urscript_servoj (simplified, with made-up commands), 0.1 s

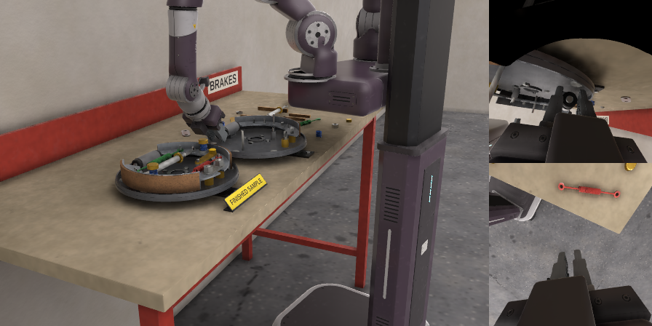R joints 80 1 35 112 1 32 -126, 114 -483 1010, 1 -1 -100, 71 -70 1, 14. L joints 49 42 25 110 50 47 4, 302 274 899, 14 -69 -71, 98 20 1, 26. Torso joints 752. Base. Camera -586 1260 1269, 59 -74 -32, -78 -62 -2
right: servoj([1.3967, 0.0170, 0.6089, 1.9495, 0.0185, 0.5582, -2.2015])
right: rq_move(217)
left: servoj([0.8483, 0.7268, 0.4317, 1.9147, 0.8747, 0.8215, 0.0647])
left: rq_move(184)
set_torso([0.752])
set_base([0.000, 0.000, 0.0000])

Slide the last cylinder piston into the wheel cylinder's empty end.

right: servoj([1.3957, 0.0205, 0.6087, 1.9462, 0.0181, 0.5591, -2.2002])
left: servoj([0.8336, 0.7235, 0.4414, 1.9208, 0.8987, 0.8152, 0.0531])
left: rq_move(255)
set_base([0.000, 0.000, -0.0004])
